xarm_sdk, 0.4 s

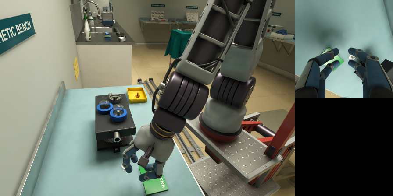R 722 87 96, 25 -18 -95, 62 -72 30, 22, tips 18 -19 146, 18 19 147, -18 19 147, -18 -19 147. Base. Camera 851 347 490, -41 -76 -51, -89 45 6
arm.set_servo_cartesian([722.0, 87.4, 96.0, 162.3, -3.8, 42.1])
arm.set_gripper_position(150)
arm.move_thumb(18.3, -19.3, 146.5)
arm.move_index(18.4, 18.9, 146.8)
arm.move_middle(-18.4, 19.3, 146.9)
arm.move_ring(-18.4, -19.2, 146.8)
base.move(0.0, 0.0, 0.0)

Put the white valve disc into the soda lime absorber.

arm.set_servo_cartesian([724.8, 88.7, 88.7, 162.0, 3.3, 58.2])
arm.set_gripper_position(152)
arm.move_index(18.4, 19.3, 146.9)
arm.move_middle(-18.4, 19.4, 146.9)
arm.move_ring(-18.4, -19.4, 146.8)
